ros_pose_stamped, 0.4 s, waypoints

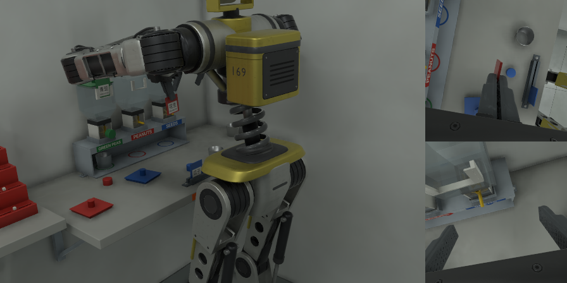R 509 -230 255, 49 3 -87, 6 -100 0, 110. L 404 -70 255, 3 -34 -94, -100 -9 0, 2. Base. Camera -812 870 610, 70 -64 -32, -69 -73 -4
right_pose: {position: {x: 0.5089, y: -0.2301, z: 0.2549}, orientation: {x: -0.967, y: -0.028, z: -0.252, w: 0.007}}
right_gripper: {position: 0.1097}
left_pose: {position: {x: 0.4039, y: -0.0703, z: 0.2553}, orientation: {x: 0.728, y: -0.663, z: 0.127, w: 0.119}}
left_gripper: {position: 0.0017}
base: {forward: 0.0000, left: 0.0000, turn_left: 0.000}

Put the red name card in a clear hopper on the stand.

right_pose: {position: {x: 0.5089, y: -0.2302, z: 0.2549}, orientation: {x: -0.967, y: -0.028, z: -0.252, w: 0.007}}
left_pose: {position: {x: 0.5141, y: -0.0434, z: 0.3651}, orientation: {x: 0.726, y: -0.658, z: 0.148, w: 0.133}}
left_gripper: {position: 0.0004}
